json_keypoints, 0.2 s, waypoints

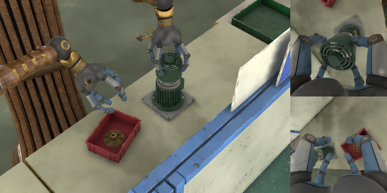R 462 234 260, 40 50 -77, -61 -48 -63, 70, tips 0 -45 179, 45 0 179, 0 45 179, -45 0 179. L 350 512 222, 33 -6 -94, -78 -58 -23, 108, tips 0 64 179, 62 0 178, 0 -64 178, -66 0 179. Camera 1394 -24 1356, -61 25 -75, 40 91 -3
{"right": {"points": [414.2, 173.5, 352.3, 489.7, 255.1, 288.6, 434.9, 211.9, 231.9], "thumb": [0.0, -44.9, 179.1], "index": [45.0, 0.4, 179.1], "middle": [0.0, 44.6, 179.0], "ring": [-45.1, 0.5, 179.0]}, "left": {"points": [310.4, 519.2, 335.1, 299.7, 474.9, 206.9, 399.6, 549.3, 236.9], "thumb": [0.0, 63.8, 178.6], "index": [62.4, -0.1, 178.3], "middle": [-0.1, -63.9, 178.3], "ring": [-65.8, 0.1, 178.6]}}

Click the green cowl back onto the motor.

{"right": {"points": [414.1, 173.5, 352.4, 489.6, 255.2, 288.7, 434.9, 211.9, 231.9], "thumb": [0.0, -44.1, 178.9], "index": [44.9, 0.4, 179.2], "middle": [0.2, 43.8, 179.0], "ring": [-45.2, 0.5, 179.0]}, "left": {"points": [310.6, 518.4, 312.2, 305.2, 478.6, 185.7, 393.6, 544.3, 212.0], "thumb": [0.0, 35.3, 171.0], "index": [23.2, -0.2, 165.7], "middle": [0.0, -22.6, 165.8], "ring": [-24.2, 0.1, 166.1]}}
